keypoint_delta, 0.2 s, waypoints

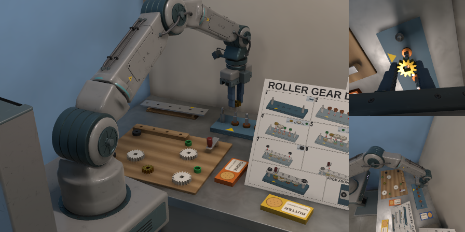R 172 659 1426, 0 100 0, 69 0 72, 33. Base. Camera 765, -2 44 90, 100 5 0

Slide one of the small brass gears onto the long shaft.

R499505501508500507493500491 B500500500
